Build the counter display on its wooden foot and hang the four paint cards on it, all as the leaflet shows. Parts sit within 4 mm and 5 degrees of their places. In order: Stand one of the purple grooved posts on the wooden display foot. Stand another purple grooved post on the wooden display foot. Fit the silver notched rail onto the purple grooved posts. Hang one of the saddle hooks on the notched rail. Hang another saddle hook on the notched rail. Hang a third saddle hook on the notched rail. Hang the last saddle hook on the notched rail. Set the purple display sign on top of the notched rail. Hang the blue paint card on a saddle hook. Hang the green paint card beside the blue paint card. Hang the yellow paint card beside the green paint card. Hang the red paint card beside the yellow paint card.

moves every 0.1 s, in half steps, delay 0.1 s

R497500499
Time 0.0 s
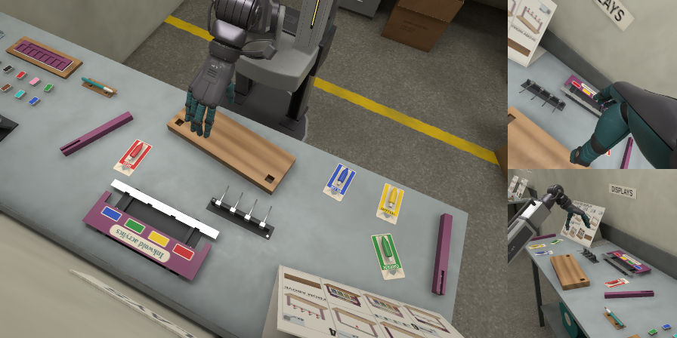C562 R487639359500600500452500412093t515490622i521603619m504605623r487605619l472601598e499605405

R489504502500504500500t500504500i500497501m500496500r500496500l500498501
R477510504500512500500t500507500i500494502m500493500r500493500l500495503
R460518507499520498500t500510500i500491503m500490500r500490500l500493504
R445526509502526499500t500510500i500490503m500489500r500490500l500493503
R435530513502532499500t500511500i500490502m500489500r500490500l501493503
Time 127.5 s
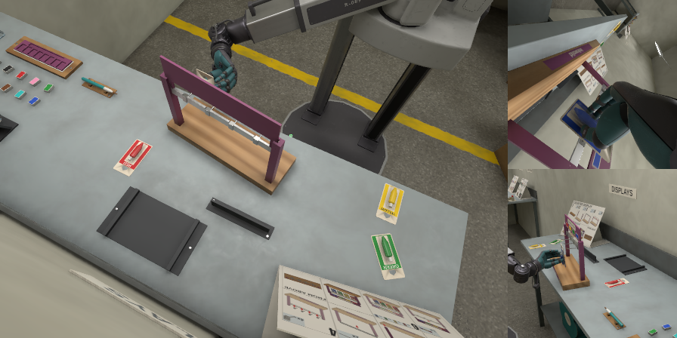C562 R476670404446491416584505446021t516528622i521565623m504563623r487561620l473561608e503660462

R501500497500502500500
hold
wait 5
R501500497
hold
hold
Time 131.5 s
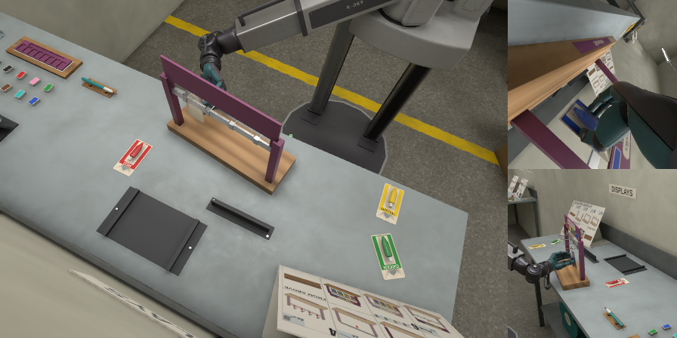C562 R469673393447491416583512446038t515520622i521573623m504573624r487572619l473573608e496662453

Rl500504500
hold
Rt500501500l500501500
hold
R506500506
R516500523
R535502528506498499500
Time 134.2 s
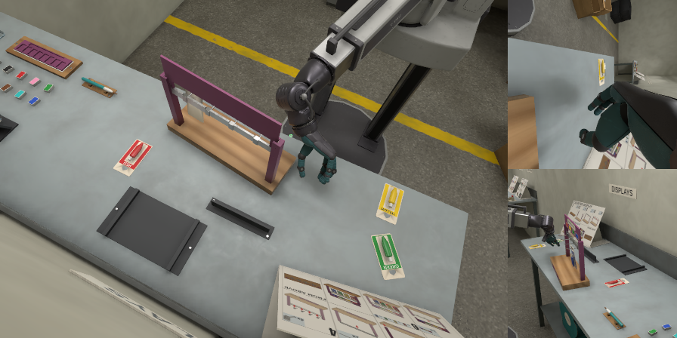C562 R555683340486581442599513495038t515521622i521574623m504574623r487575620l472576607e552632383

R576508432525490495500
R577508431526492496500
R577510431526492496500
R577510431527492495500
R576510429527492495500
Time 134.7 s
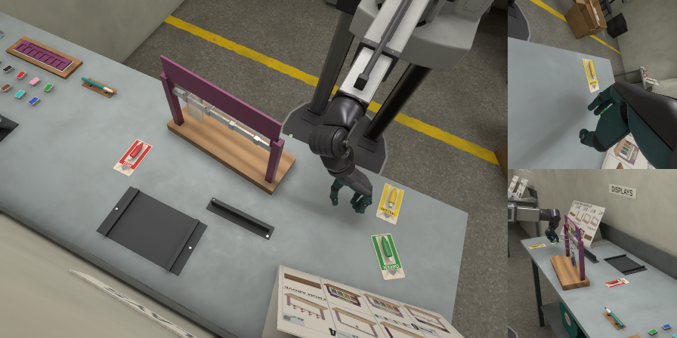C562 R575686324492592462599510505038t515521622i521574623m504574623r487575620l472576607e563632360

R574510428528492497500
R572510429528492497500
R568508431527492495500
R558508437525492495500
R545506450520494495500
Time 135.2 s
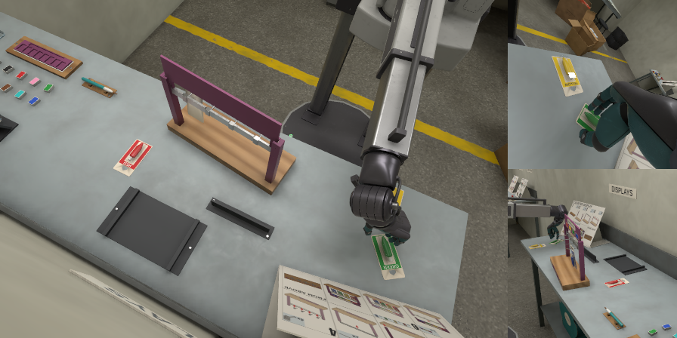C562 R598689304498600490599504515038t515521622i521574623m504574623r487575620l472576607e580635321

R530504464516496495500
R517502478510498497500
R507500491503498498500
hold
hold
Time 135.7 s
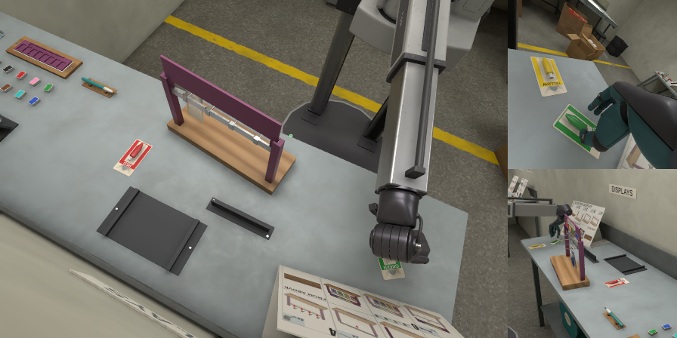C562 R604690297500600501598500519038t515521622i521574623m504574623r487575620l472576607e583636312

hold
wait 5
R497498502
hold
R497500502
hold
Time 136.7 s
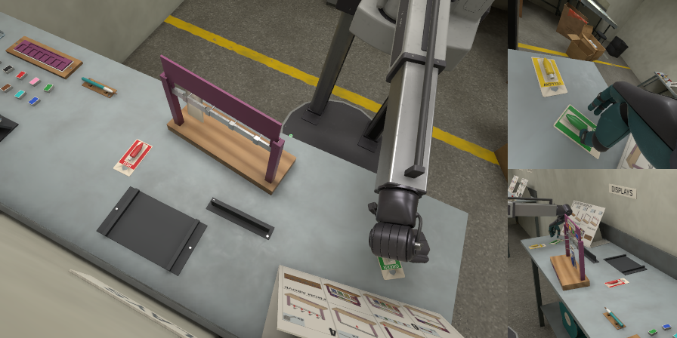C562 R604690297500600501598500519038t515521622i521574623m504574623r487575620l472576607e582636312

hold
R497518502
R497536502497502499500t500502500i500497500m500498500r500498499l500498500
R497540502t500504499i500496500m500499500
R498534501500500500500t501510498i500493499m500498500
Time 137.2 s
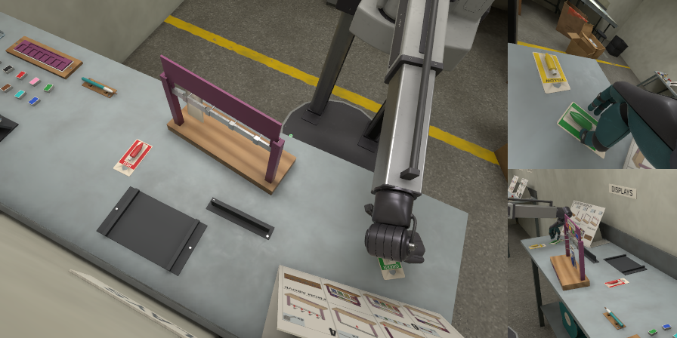C562 R603695297500600500598500518036t515522622i521573623m504573623r487573619l473575608e582640313

R498520501t500501500i500499500
hold
Ri500503500
Rt500501500i500497500m500499500r500499500l500495500
Rt500505500i500494500m500495500r500496500l500492500
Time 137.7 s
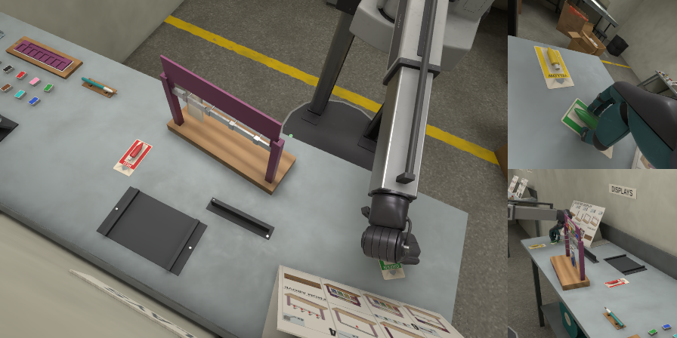C562 R603699298500600500598500518031t515525622i521570623m504571623r487572619l472573607e582644313

Rl500492500
Rt500504500i500494499m500495500r500496500l500494500
Rt500499500i500498500m500495500r500496500l500495500
Rm500495500
Rt500505499i499497500m500500499r500495500
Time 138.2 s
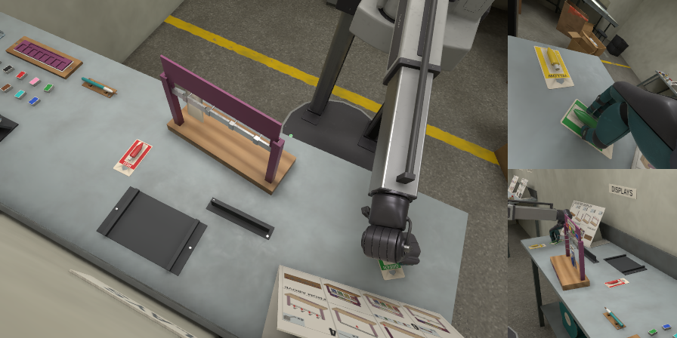C562 R603699298500600500598500518024t515526622i521566623m504565623r487566619l472563608e582644313

Rt501513496i499493498m500500499r500494500
Rt502520494i499491498m500498499
Rt502520494i500489498m500496499r501498500
R497496499r501497499
R497482499t500517494i500487497m501496498
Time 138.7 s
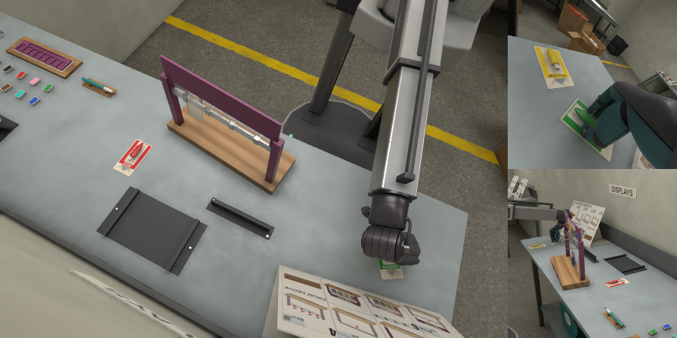C562 R603699298500600500598500518021t516530622i521566623m504565623r487563620l472562607e582644313

R496466505497500499500
R485454521490502499500i499488497
R470450539482504497500
R454458560472506496500
R444468571466506497500
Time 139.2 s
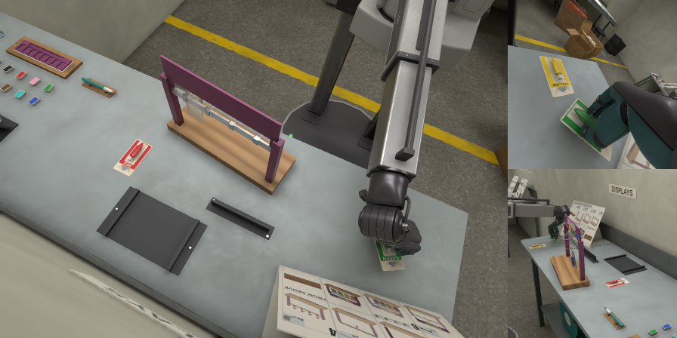C562 R598688305502599486599500515021t516529622i521565623m504565622r487563619l472562607e577634328

R441476577464506498500
R439482581464506498500
R436486585463506501500
R437486586464506503500
R436486587467504503500
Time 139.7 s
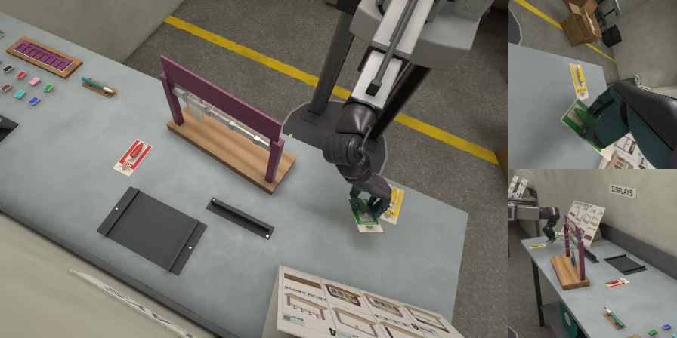C562 R581682327500588453599505509021t516529622i521565623m504565622r487563619l472562607e565631366

R433488587467504503500
R431490583469504502500
R430492581469504502500
R427494581468504501500
R426494579468504501500t499518494m500497500
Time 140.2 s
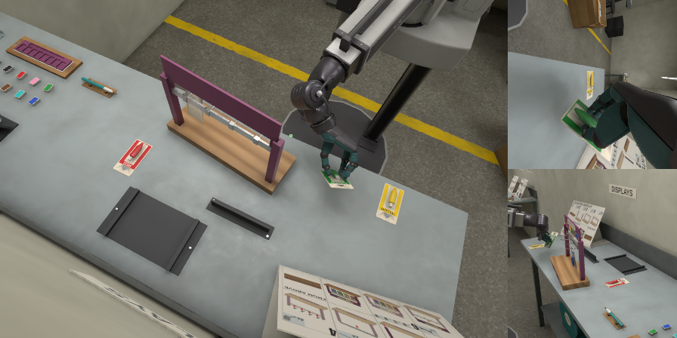C562 R565679347496571430600509504021t516529622i521565623m504565622r487563619l472562607e557632393

R424494576468504501500
R423494574465506500500
R424496568466510502500
R424496564467514503500
R426496560470518504500
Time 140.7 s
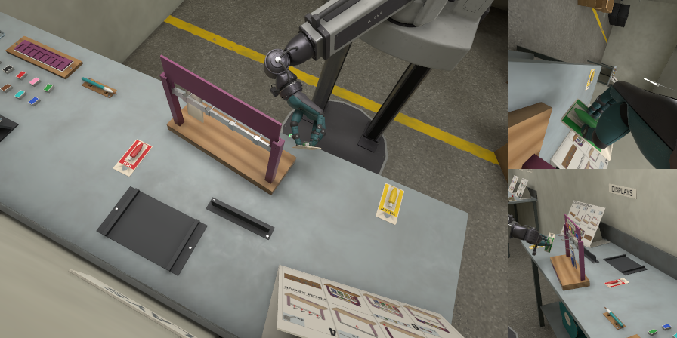C562 R542675369489541410599510492021t515529622i521565623m504565623r487563619l472562607e541641426

R427496557471520506500
R427496553472522507500
R423496551472524507500
R418496546474526506500
R412496541476528507500
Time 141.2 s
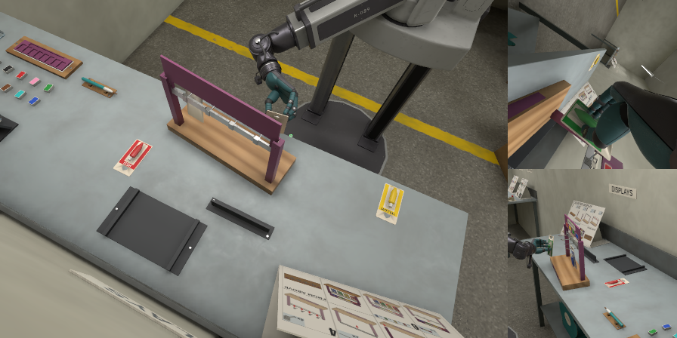C562 R521672385467514407594511469021t515529622i521565623m504565623r487563619l472562607e534649445

R408498534476526507500
R404498530475524505500
R407498520479520503500
R421498512483516503500
R439498504488512500500
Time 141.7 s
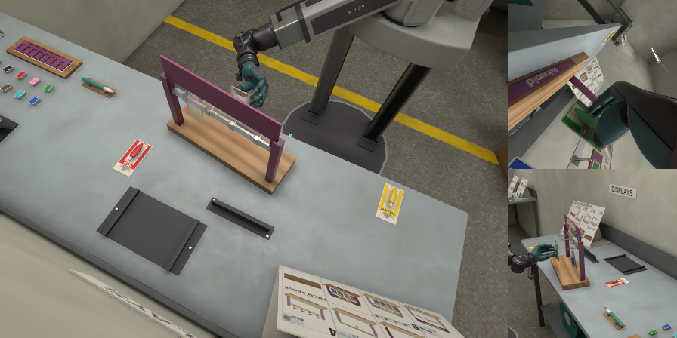C562 R497670393449494414586507449021t515529622i521565623m504565623r487563619l472562607e521658454

R456500501491508501500
R477500500
hold
R501500497500502500500
Ri501489498r500496499
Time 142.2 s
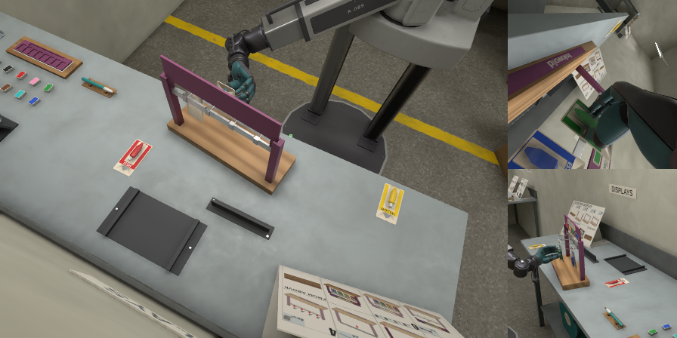C562 R491670394446490416584505445021t515529622i521565623m504565623r487563619l472562607e518659454

hold
R498502497
hold
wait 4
R501500497
hold
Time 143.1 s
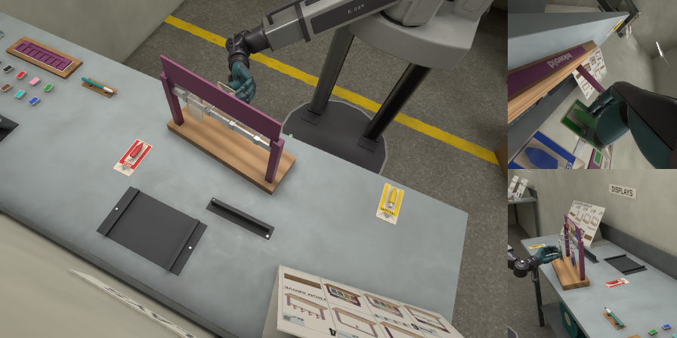C562 R491670394446490417583505445021t515529622i522564623m504565623r487564620l472562607e518660454

R501502497
hold
hold
R496502489
R491504482498500501500
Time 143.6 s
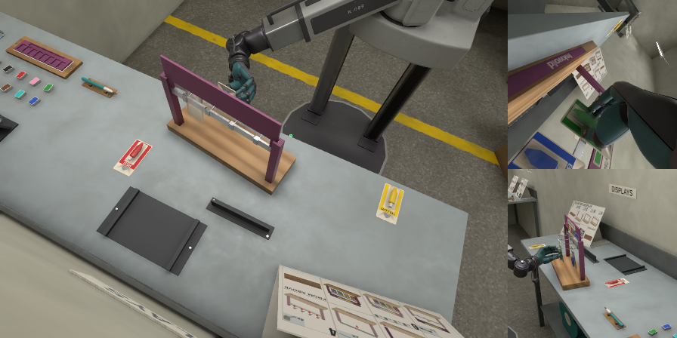C562 R491670393446490417583505445021t515529622i522564623m504565623r487564620l472562607e518660454

R490504480
R490504480i499491498r501495498
R490504480
R489504481
R488506484
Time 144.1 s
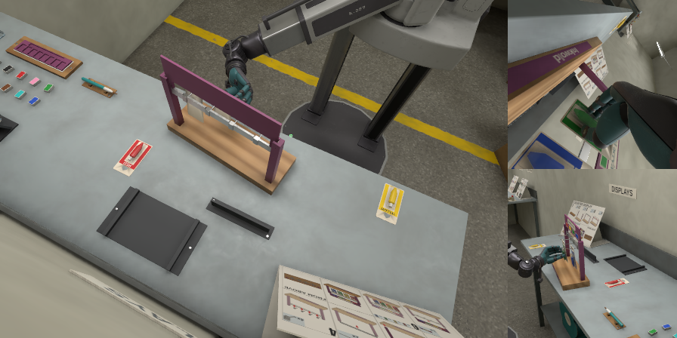C562 R489671388446489417583505445021t515529622i522565623m504565623r488563619l472562607e515661450

R490508483
R490506483
R489506481
R490508483
R492508486
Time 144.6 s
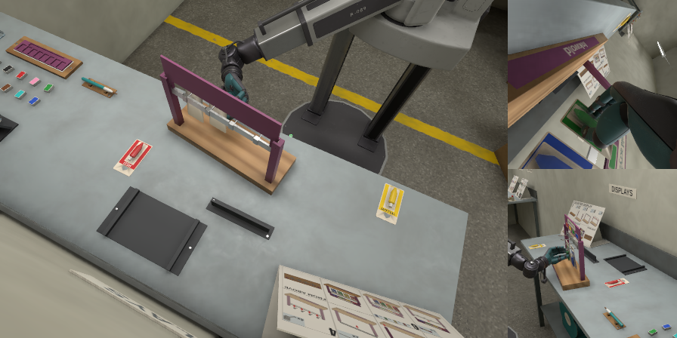C562 R486673384446489417583505445021t515529622i522565623m504565623r488563619l472562607e512663446

R496506493
R498502497
hold
hold
Rt501518494r500496499
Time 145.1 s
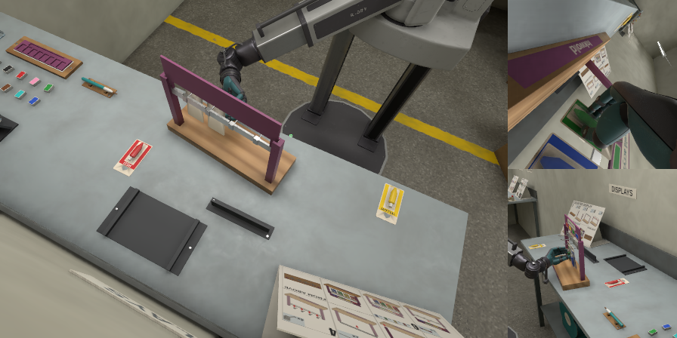C562 R485674383446489417583505445021t515529622i522565623m504565623r487563619l472562607e511664445

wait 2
Rt500509497i500495499m500498499r500498499
Rt499500500i500499500m500499500r501500500
Rt500499500i500501500m500501500r500501500l500501500
hold
Rt500500499i500501500m500502500r500501500l500502500
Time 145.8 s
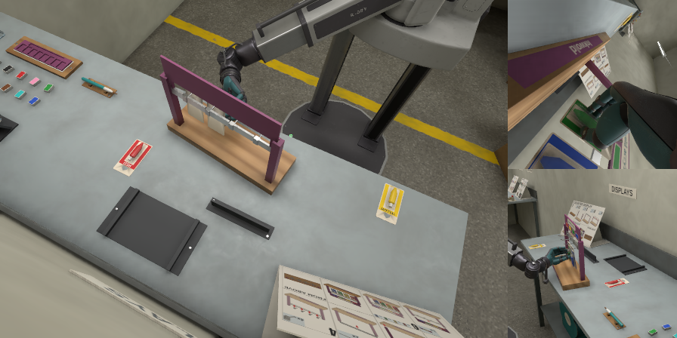C562 R485674383446489417583505445024t515526623i522566623m504566623r488564619l472563607e511664445

Rt500499500i500501500m500502500r500502500l500502500
Rt500496500i500505500m500505500r500505500l500506500
Rt500493500i500509500m500508500r500509500l500511500
Rt500495500i499508500m500506500
Ri499503500
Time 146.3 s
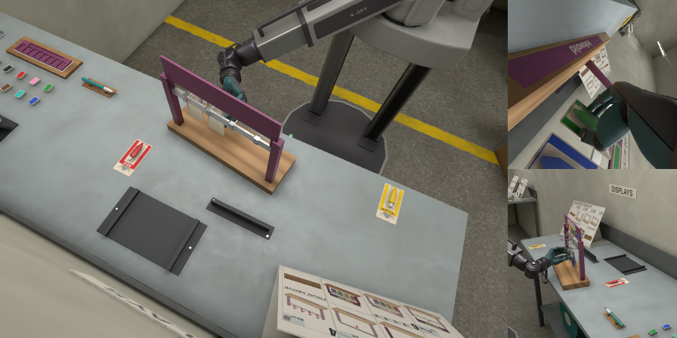C562 R485674383446489417583505445036t515521622i522573624m504573623r487572619l472572608e511664445

Ri499500500l500502500
Rt500501500l500502500
hold
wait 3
R507500508
R517500525
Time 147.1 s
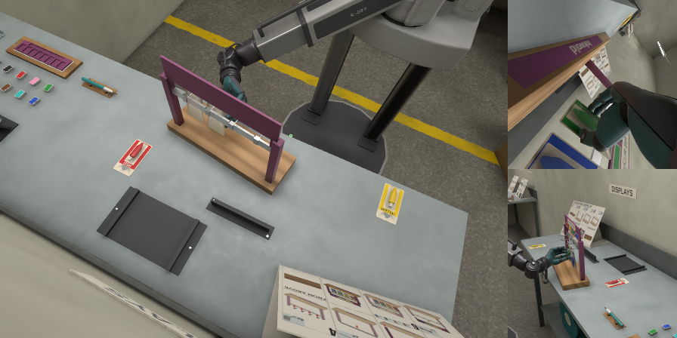C562 R485674384446489417583505445038t515521622i521574624m504574623r488574619l472576607e512664445

R535502531505498497500
R552506520513494490500
R563510500521492485500
R566514477528490481500
R565514464533490481500
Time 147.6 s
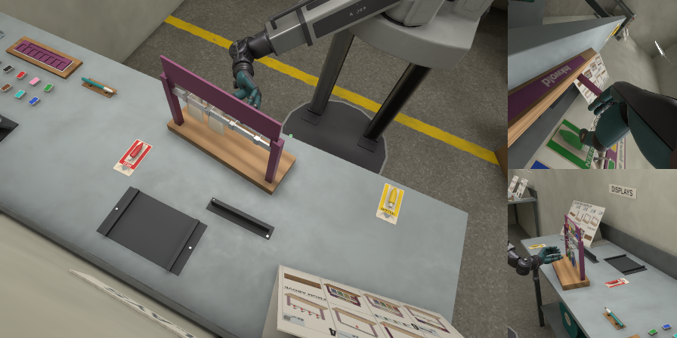C562 R498676387449503414586504449038t515521622i521574624m504574623r488574619l472576607e520660449

R563514458533490481500
R565514457533492481500
R565512457533492481500
R568512455534492482500
R572512452534492482500
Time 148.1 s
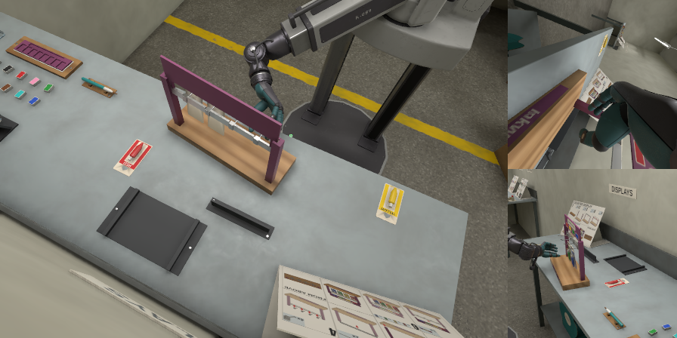C562 R518682374460541418590502457038t515521622i521574624m504574623r488574619l472576607e534648434

R576510452534494482500
R581510449533494481500
R586508449531492482500
R589508447531492482500
R592508447531494482500
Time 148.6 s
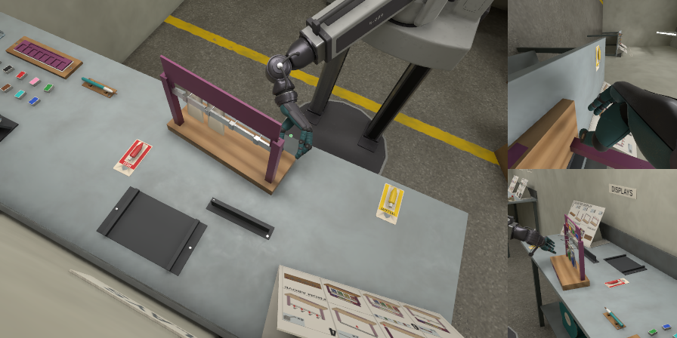C562 R542685361474570434593499463038t515521622i521574624m504574623r488574619l472576607e547640416

R596506450531494482500
R598506453529494483500
R598506458530496484500
R600504461530498487500
R601504463528498488500
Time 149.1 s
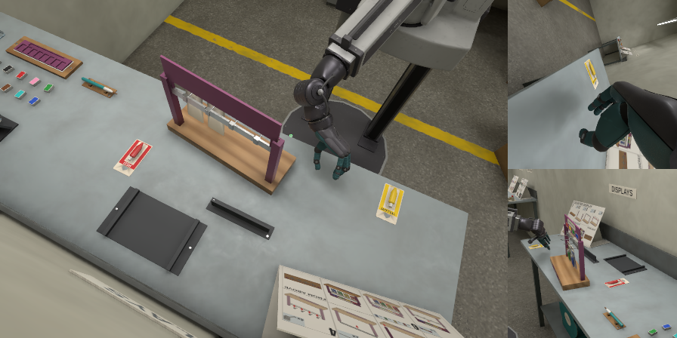C562 R569687349487589457593497464038t515521622i521574624m504574623r488574619l472576607e564636397

R602504465528500488500
R602504467529500490500
R603504469529500490500
R602504467529502490500
R595504469527502491500
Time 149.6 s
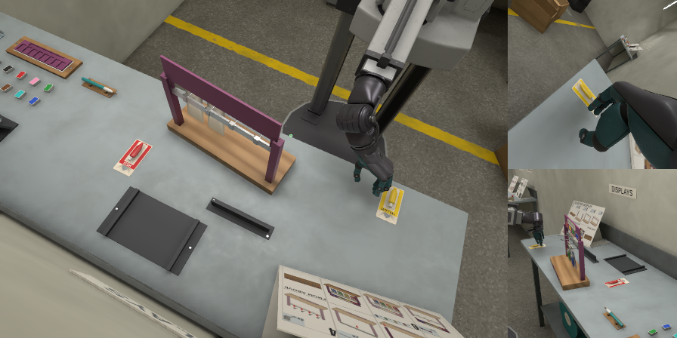C562 R598689341494598483593499463038t515521622i521574624m504574623r488574619l472576607e583634379

R585504470524500490500
R569504475518500491500
R549504480514498492500
R528502488509498495500
R510500494502500496500
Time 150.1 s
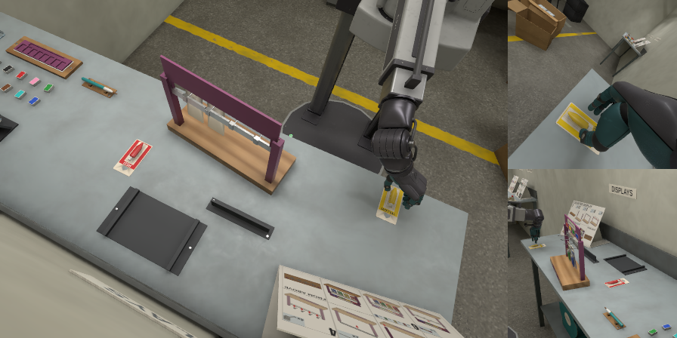C562 R615690336499600500593501463038t515521622i521574624m504574623r488574619l472576607e594634366

hold
hold
hold
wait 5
R496500500
hold
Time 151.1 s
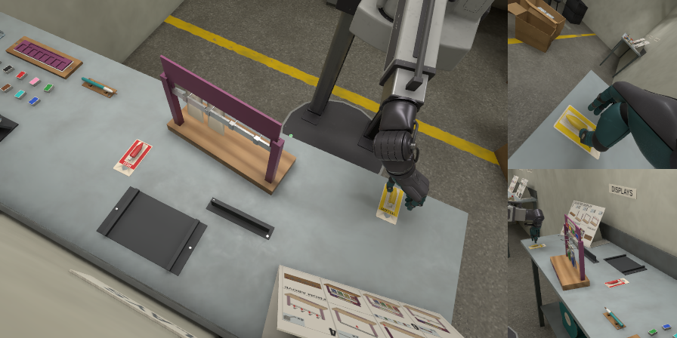C562 R616690336500600499593499463038t515521622i521574624m504574623r488574619l472576607e594635367

R497500502
hold
hold
R497518499502500499500
R497536499t500502500i500497500m500497500r500498500l500497500
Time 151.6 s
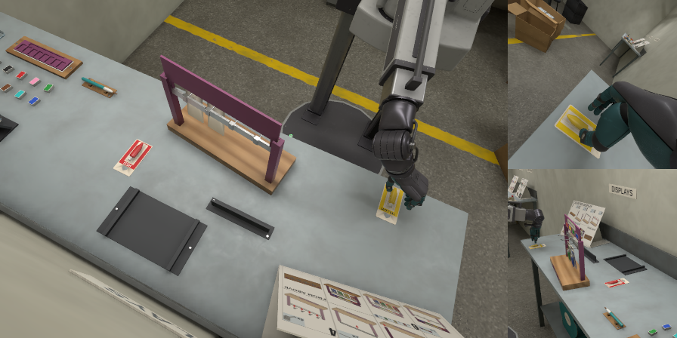C562 R615690336500600499593499463038t515521622i521574624m504574623r488574619l472576607e594635367

R497542499
R499534498
R500520500
hold
hold
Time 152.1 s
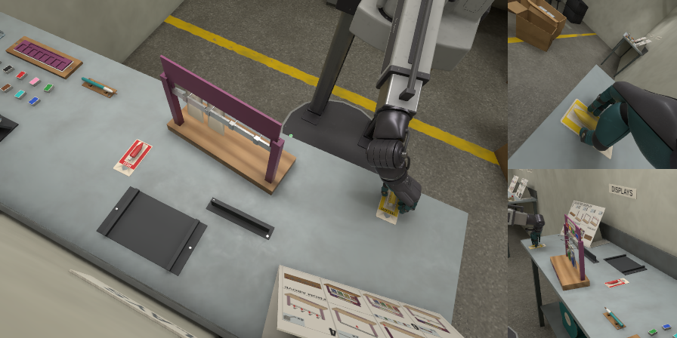C562 R615699336501600500593499463033t516523622i521571624m504571623r488572619l472573607e594642366

R497500499t499502500i500492500m500498500r500498500l500495500
Rt499505500i500489499m500494500r500495500l500492500
Ri500490499r500495500l501492500
Rt500505500i500498500m500494500r500495500l501494500
Rt500501500m500494500r500495500
